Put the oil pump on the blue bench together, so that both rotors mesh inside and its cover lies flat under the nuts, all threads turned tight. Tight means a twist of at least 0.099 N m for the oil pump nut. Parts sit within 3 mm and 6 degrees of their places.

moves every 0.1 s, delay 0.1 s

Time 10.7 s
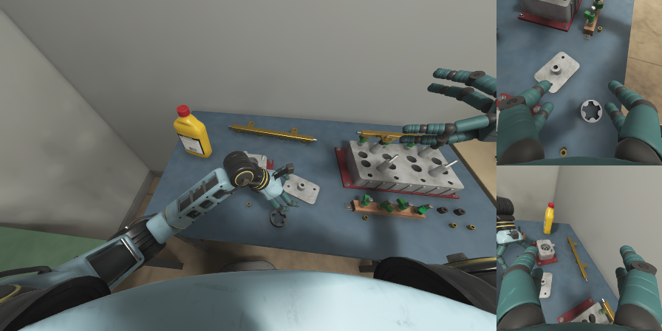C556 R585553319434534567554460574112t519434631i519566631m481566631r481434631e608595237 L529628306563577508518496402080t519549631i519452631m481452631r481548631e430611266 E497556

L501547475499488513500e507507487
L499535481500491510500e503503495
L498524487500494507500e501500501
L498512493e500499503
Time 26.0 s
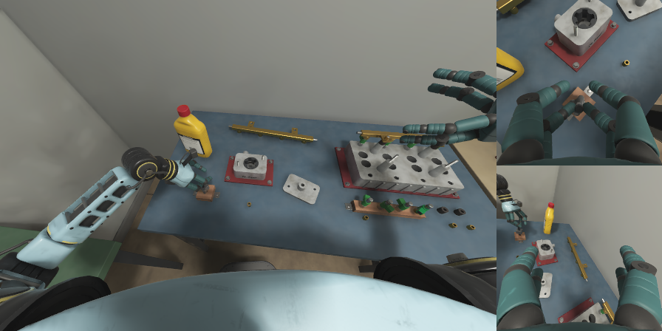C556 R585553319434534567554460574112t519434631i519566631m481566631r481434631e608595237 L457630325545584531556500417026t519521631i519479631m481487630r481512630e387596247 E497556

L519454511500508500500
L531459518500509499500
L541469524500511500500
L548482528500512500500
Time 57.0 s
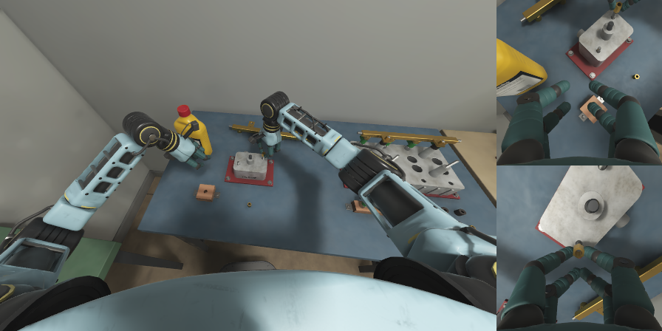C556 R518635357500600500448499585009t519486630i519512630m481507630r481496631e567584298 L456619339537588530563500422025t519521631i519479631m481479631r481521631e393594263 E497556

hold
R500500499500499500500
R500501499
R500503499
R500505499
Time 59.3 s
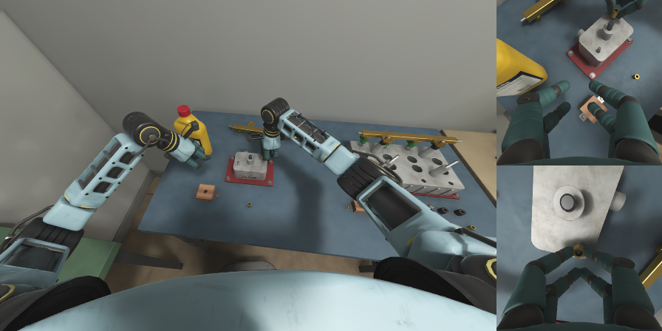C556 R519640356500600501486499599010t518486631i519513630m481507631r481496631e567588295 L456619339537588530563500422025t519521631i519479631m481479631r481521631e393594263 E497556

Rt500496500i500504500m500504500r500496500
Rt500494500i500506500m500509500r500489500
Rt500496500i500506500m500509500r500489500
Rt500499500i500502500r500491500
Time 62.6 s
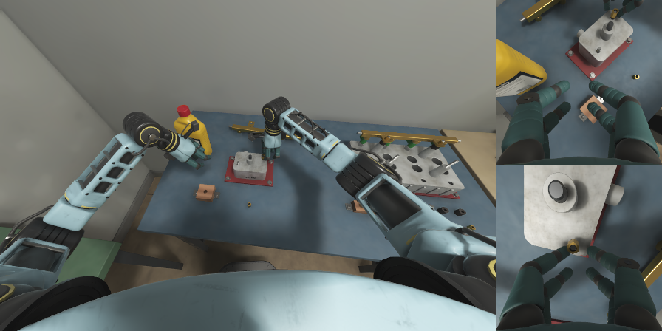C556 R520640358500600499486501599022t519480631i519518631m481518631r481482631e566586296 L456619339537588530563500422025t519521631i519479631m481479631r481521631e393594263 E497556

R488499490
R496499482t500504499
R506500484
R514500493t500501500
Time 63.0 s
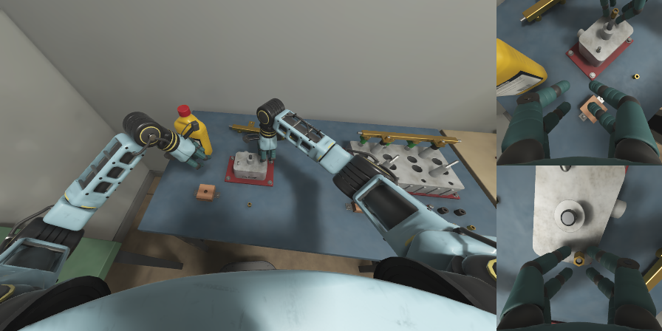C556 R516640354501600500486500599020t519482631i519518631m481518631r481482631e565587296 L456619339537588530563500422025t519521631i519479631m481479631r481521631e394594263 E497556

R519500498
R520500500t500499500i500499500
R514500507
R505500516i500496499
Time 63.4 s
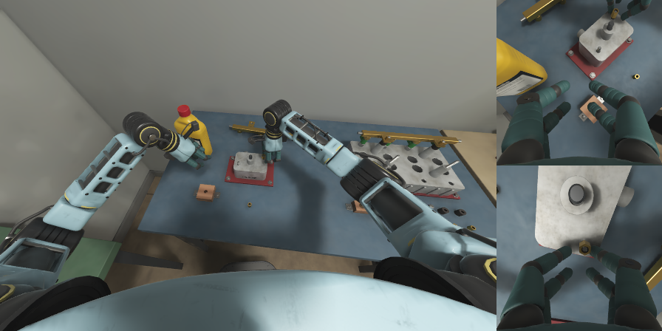C556 R521640354501600500486500599023t519482631i519521632m481518631r481482631e569588294 L456619339537588530563500422025t519521631i519479631m481479631r481521631e394594263 E497556

R494499513
R486499505i500499500
R482499499
R482499498t500501500
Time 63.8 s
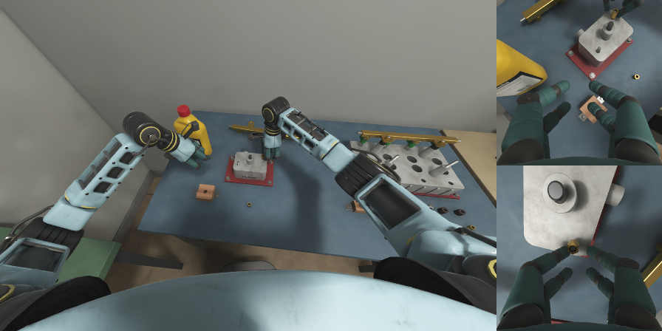C556 R519640358501600499486501599022t518480631i519518631m481518631r481482631e565586296 L456619339537588530563500422025t519521631i519479631m481479631r481521631e393594263 E497556

R488499490
R497499482t500504499
R507500484
R514500493t500501500
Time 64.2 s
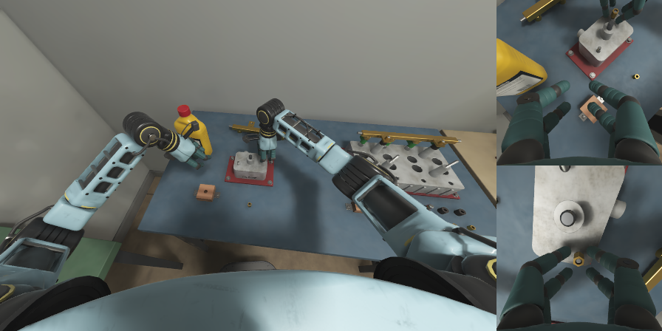C556 R516640355501600500486500599020t518482631i519518631m481518631r481482631e565587296 L456619339537588530563500422025t519521631i519479631m481479631r481521631e394594263 E497556

R519499498
R520500499e513497499
R514500507i500497499
R505500516
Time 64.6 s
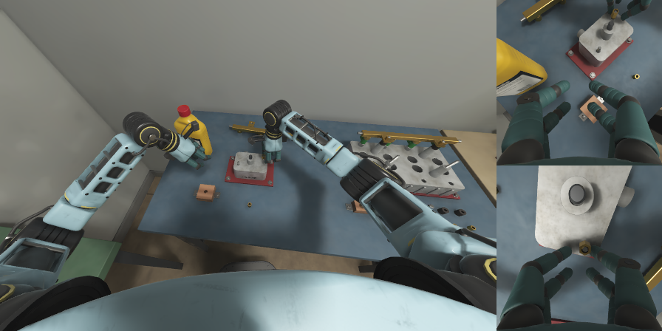C556 R521640354501600500486500599023t518482631i519521632m481518631r481482631e569589294 L456619339537588530563500422025t519521631i519479631m481479631r481521631e394594263 E497556

R494499513
R487499504
R483499499t500499500
R482499498
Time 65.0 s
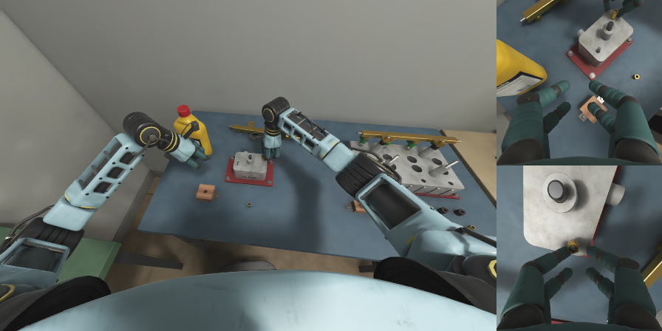C556 R520641358501600499486501599021t518481631i519518631m481518631r481482631e566586297 L456619339537588530563500422025t519521631i519479631m481479631r481521631e393594263 E497556

R487499490t501502499
R495500482
R506500485
R514500493
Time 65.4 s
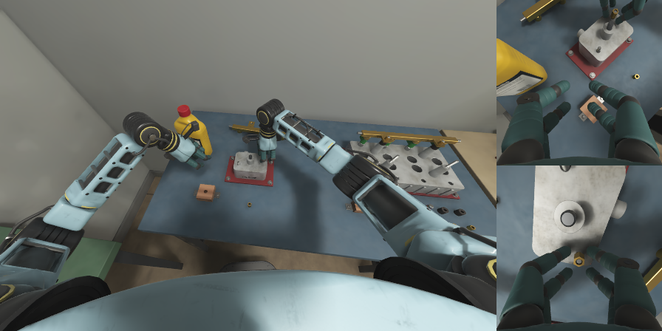C556 R516641354501600500486500599020t519481631i519518631m481518631r481482631e565587296 L456620339537588530563500422025t519521631i519479631m481479631r481521631e394594263 E497556

R519499498
R520500498
R515500502
R508500506
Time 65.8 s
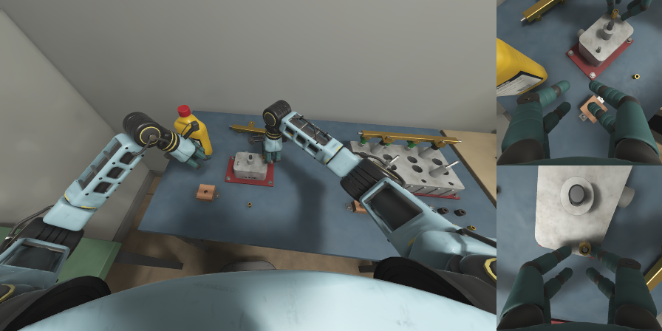C556 R521641354500600500486500599023t519482631i519521632m481518631r481482631e569588294 L456619339537588530563500422025t519521631i519479631m481479631r481521631e394594263 E497556

R503499507i500497499
hold
R499499502i500500499
Ri500501500
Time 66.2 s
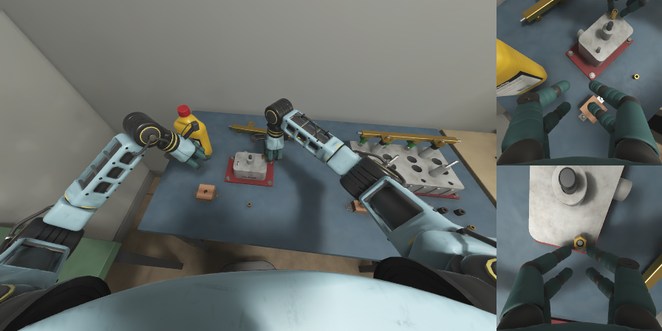C556 R522641356501600499486501599020t519482631i519518631m481518631r481482631e569588295 L456619339537588530563500422025t519521631i519479631m481479631r481521631e393594263 E497556

hold
hold
R500499503501500501500
R498500507
R493500505
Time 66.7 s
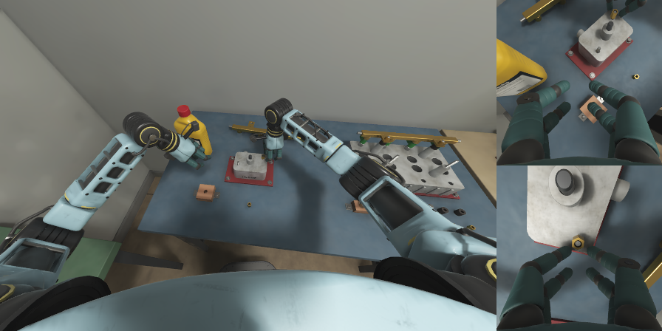C556 R522641357500600500486500599021t519482631i519519631m481518631r481482631e568587295 L456619339537588530563500422025t519521631i519479631m481479631r481521631e393594263 E497556

R488500499
R483499497
R482499497
R487499490t500502500
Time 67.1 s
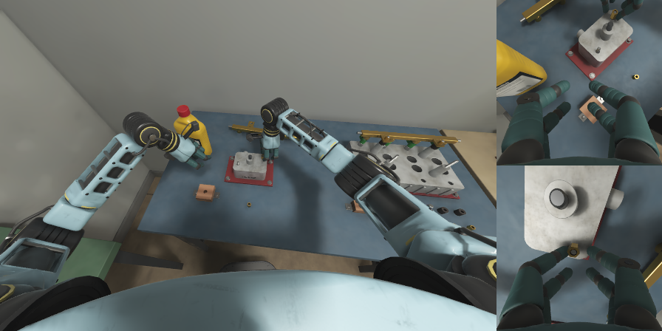C556 R518641358500600500485500599023t519479631i519519631m481518631r481482631e565587296 L456619339537588530563500422025t519521631i519479631m481479631r481521631e393594263 E497556

R495499482t500503500
R507500485
R515500493
R520500498
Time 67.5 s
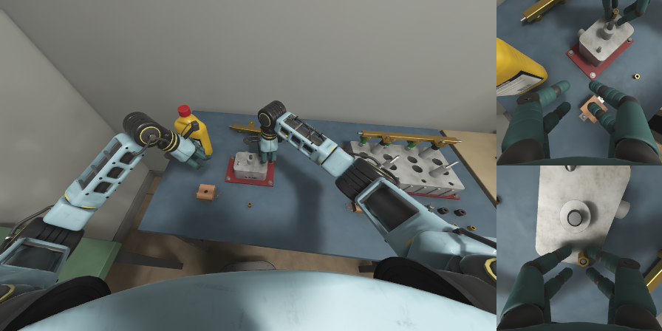C556 R517641354500600501486499599021t519482631i519519631m481518631r481482631e567589295 L456619339537588530563500422025t519521631i519479631m481479631r481521631e394594263 E497556

R520500499i500499500
R513500507i500497500
R504500516i500495499
R494500514t500499500
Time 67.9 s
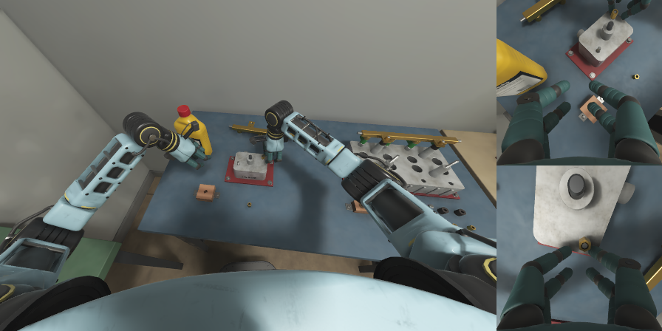C556 R522641355500600500486500599021t519482631i519519631m481518631r481482631e570589294 L456619339537588530563500422025t519521631i519479631m481479631r481521631e393594263 E497556

R487500505i500499500
R483499499
R482499497i500501500
R487500490t500502499e498501500
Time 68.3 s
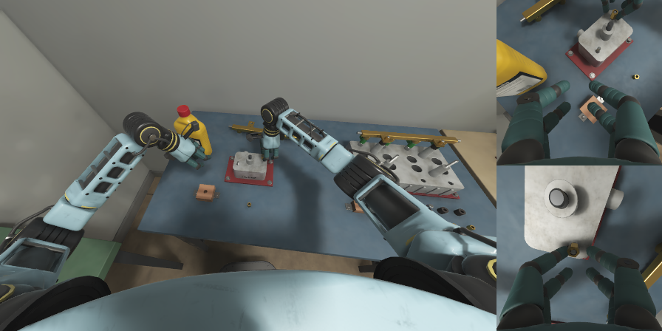C556 R518641358500600500485500599023t518479632i519518631m481518631r481482631e565587296 L456619339537588530563500422025t519521631i519479631m481479631r481521631e393594263 E497556

R495500482t500504499
R506500485
R514500493t500501500
R519500498
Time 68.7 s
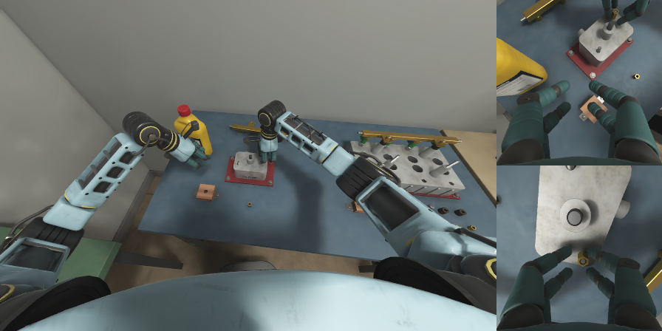C556 R517641354500600501486499599020t518482631i519519631m481518631r481482631e567588295 L456619339537588530563500422025t519521631i519479631m481479631r481521631e394594263 E497556

R520500499i500499500
R514500507t500499500i500497500
R506500516
R495500513i500497500
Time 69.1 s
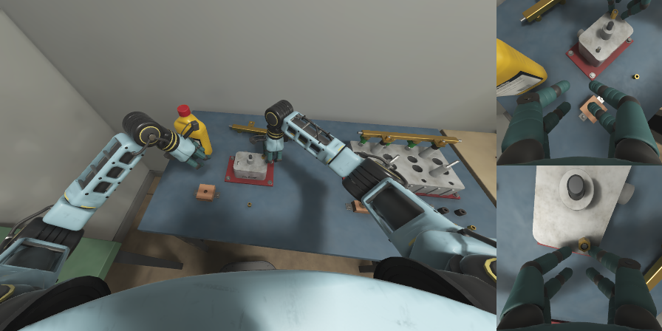C556 R522641355499600500486500599021t518482631i519519631m481518631r481482631e570588294 L456619339537588530563500422025t519521631i519479631m481479631r481521631e393594263 E497556

R487500505i500499500
R482500499i500501500
R481499498i500501500
R487500490t501502500
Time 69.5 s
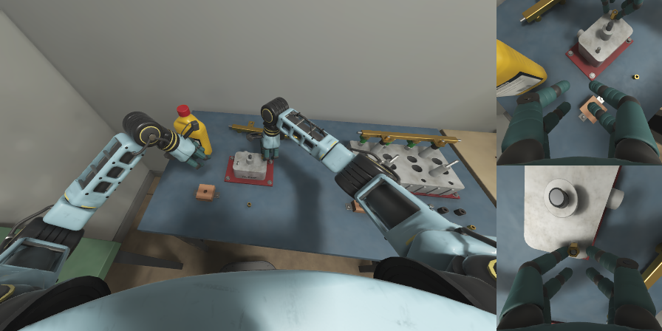C556 R518641358500600500485500599022t518479631i519518631m481518631r481482631e565587297 L456619339537588530563500422025t519521631i519479631m481479631r481521631e393594263 E497556

R495500482t501502500i500498500m500499500r500502500
R506500485t500505498i500492497m500492497r500508497
R514500493t500508497i500486495m500487495r500513495
R519500498t500506498i500491497m500491497r500509497
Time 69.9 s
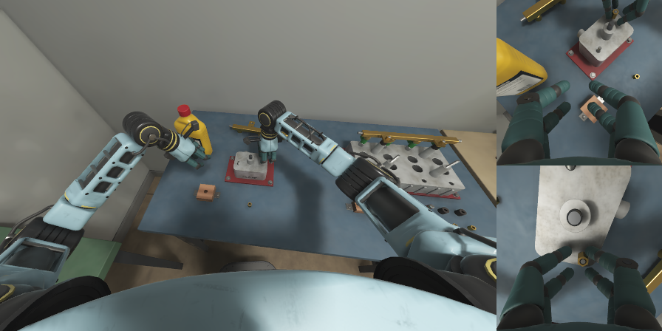C556 R517641354500600501486499599016t519483630i519515630m481514630r481486630e567588295 L456619339537588530563500422025t519521631i519479631m481479631r481521631e394594263 E497556

R521500498t500497502i500504501m500507502r500493502
R517500505
R508500514t500495502m500509503r500491503
R497500513
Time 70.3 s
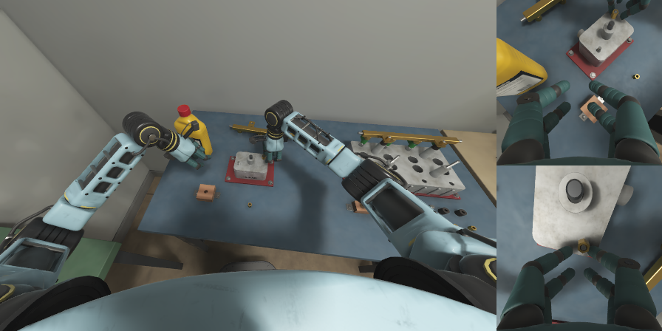C556 R522641355500600500486499599020t519483631i519519631m481516630r481484630e570589294 L456619339537588530563500422025t519521631i519479631m481479631r481521631e393594263 E497556

R487500505
R482500500i500499500
R481500498
R488500490
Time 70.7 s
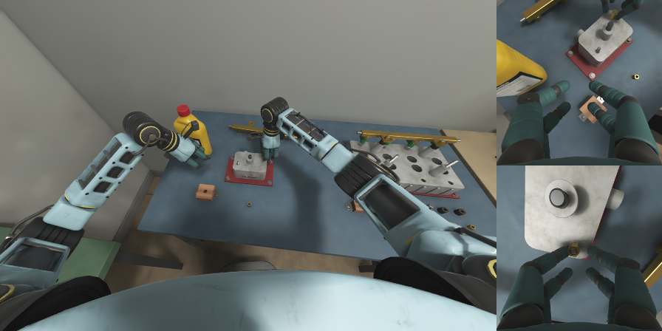C556 R518640358500600500485500599023t518479632i519519631m481518631r481482631e565587297 L456619339537588530563500422025t519521631i519479631m481479631r481521631e393594263 E497556

R496500482
R507500485t500502499
R514500493e514500497
R519500498
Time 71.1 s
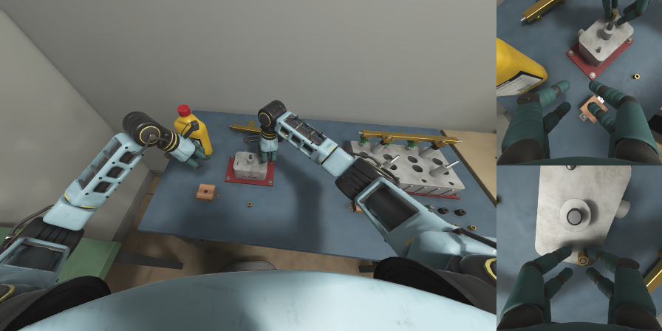C556 R517640354500600500486500599020t518482631i519518631m481518631r481482631e567589295 L456619339537588530563500422025t519521631i519479631m481479631r481521631e394594263 E497556

R520500499
R514500507
R506500516i500496499
R495500513
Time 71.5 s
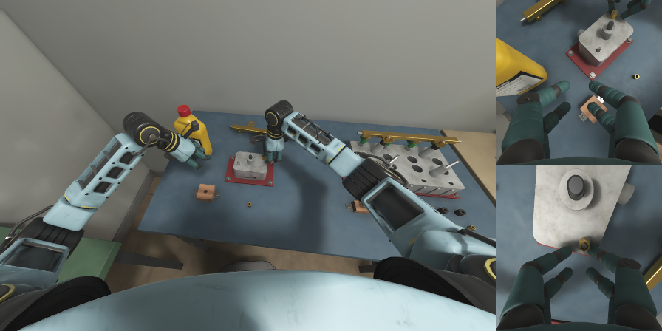C556 R522641355499600500486500599020t518482631i519519631m481518631r481482631e570588294 L456619339537588530563500422025t519521631i519479631m481479631r481521631e393594263 E497556

R487500505
R482500499
R481499498t500500501i500501500
R486499495
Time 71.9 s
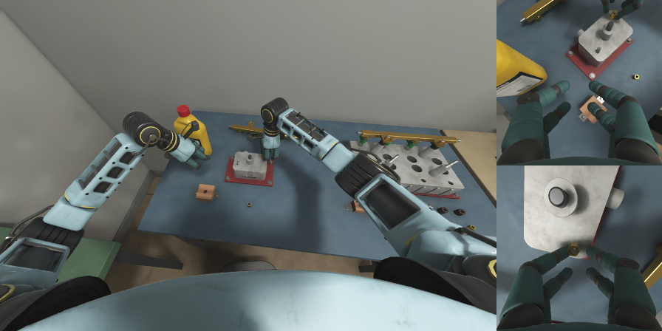C556 R518641358500600500485500599022t518480631i519518631m481518631r481482631e565586297 L456619339537588530563500422025t519521631i519479631m481479631r481521631e393594263 E497556

R492500491t501503500
R498500491
hold
R502500496
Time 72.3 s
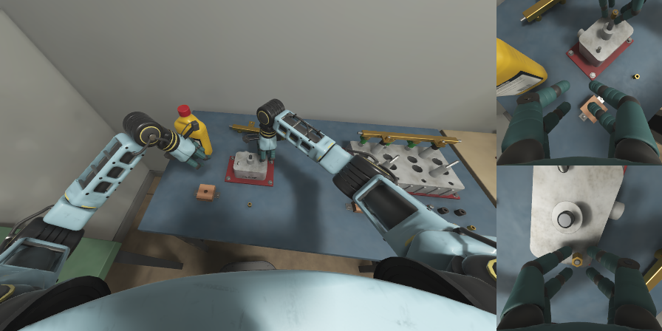C556 R516641356500600500486500599020t519483631i519519631m481518631r481482631e565587296 L456619339537588530563500422025t519521631i519479631m481479631r481521631e394594263 E497556

hold
hold
hold
R502500493t500499500
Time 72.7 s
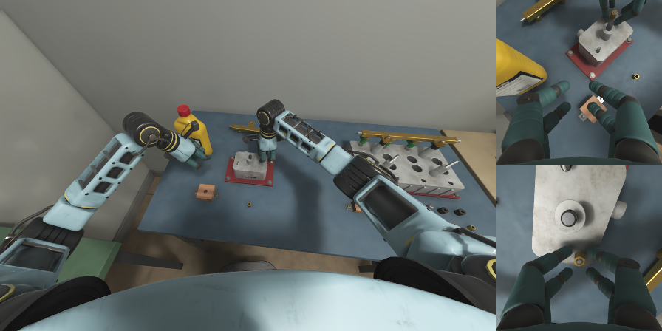C556 R515641355500600500486500599019t519483631i519519631m481518631r481482631e565588296 L456619339537588530563500422025t519521631i519479631m481479631r481521631e393594263 E497556

R504500489
R509500492t500498500
R514500499
R518500501
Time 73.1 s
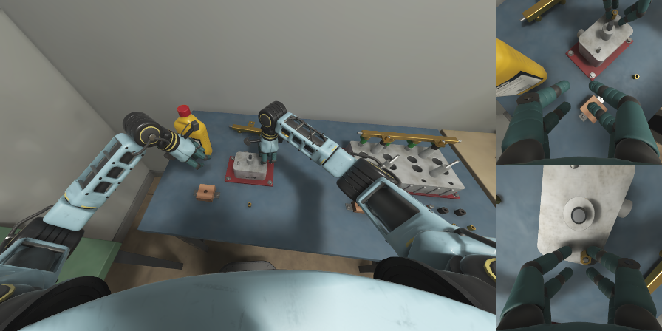C556 R517641353500600500486499599022t519482631i519520631m481518631r481482631e567589295 L456619339537588530563500422025t519521631i519479631m481479631r481521631e393594263 E497556

R520500500i500498500
R514500507t500501500i500496499
R506500516i500495499
R495500514
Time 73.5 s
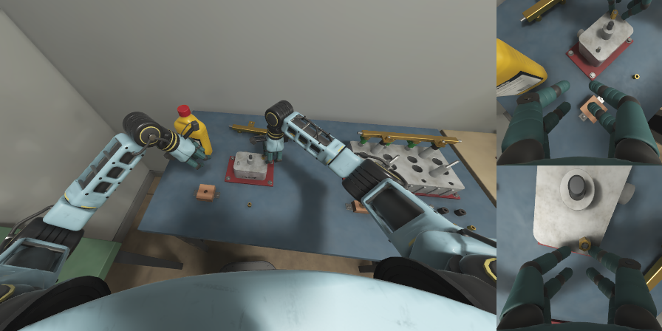C556 R522641355500600500486500599022t519481631i519519631m481518631r481482631e570589294 L456619339537588530563500422025t519521631i519479631m481479631r481521631e393594263 E497556

R487500505i500499500
R482500499
R482500497i500501500
R487500490
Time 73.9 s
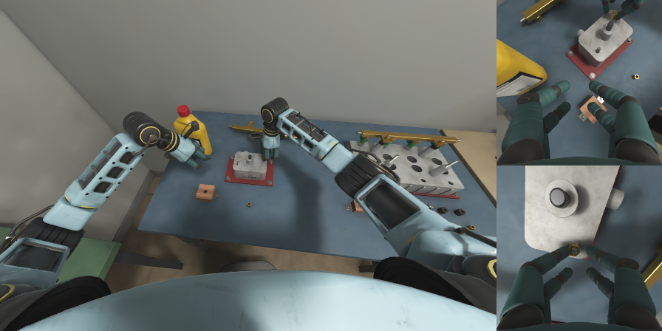C556 R518641358500600500485500599022t518480631i519518631m481518631r481482631e565587296 L456619339537588530563500422025t519521631i519479631m481479631r481521631e393594263 E497556

R496500482
R506500485
R514500493
R519500498
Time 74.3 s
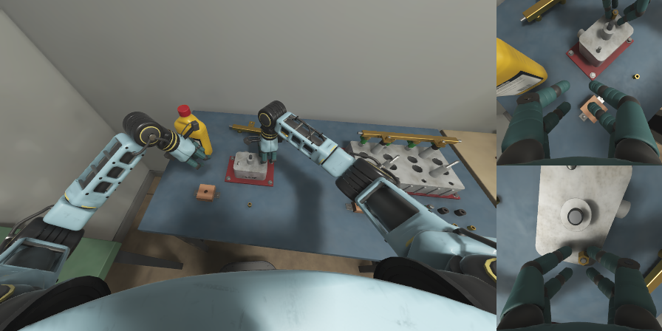C556 R517641353500600500486500599020t519482631i519519631m481518631r481482631e567589295 L456619339537588530563500422025t519521631i519479631m481479631r481521631e394594263 E497556

R520500499
R515500507i500497500
R506500516i500495500
R495500514i500496500
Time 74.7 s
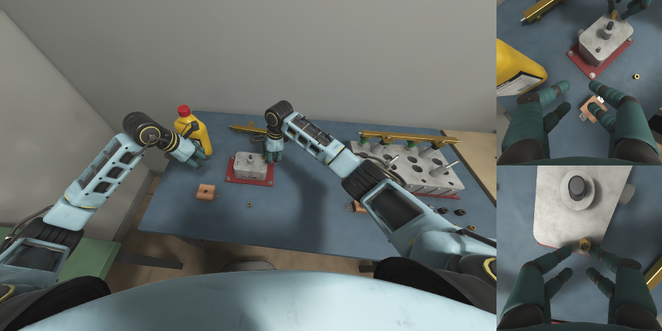C556 R522641355500600500486500599021t519482631i519519631m481518631r481482631e570589294 L456619339537588530563500422025t519521631i519479631m481479631r481521631e393594263 E497556

R487500505
R483500499t500499500
R482500498i500501500
R487500490i500501500e496500501
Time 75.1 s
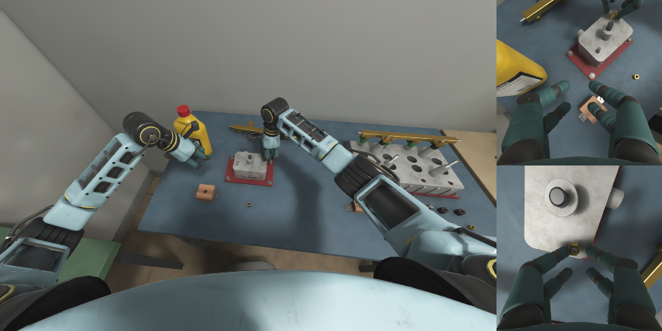C556 R518641358500600500485500599021t518480631i519517631m481518631r481482631e565587296 L456619339537588530563500422025t519521631i519479631m481479631r481521631e393594263 E497556

R495500481t500503500
R506500484i500501500
R514500493t500501500i500501500
R519500498
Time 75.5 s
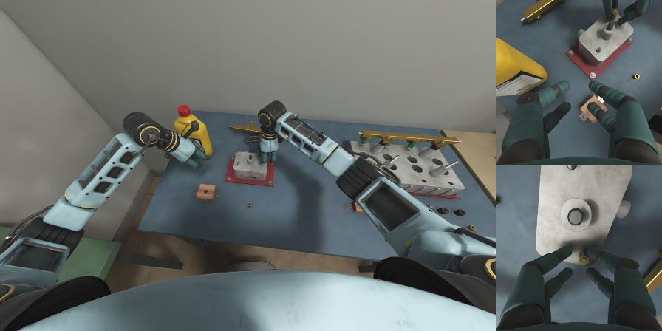C556 R517641353500600501486499599019t518482631i519518631m481518631r481482631e567588295 L456619339537588530563500422025t519521631i519479631m481479631r481521631e394594263 E497556

R520500499
R514500507
R506501516i500496499
R495500513i500497499
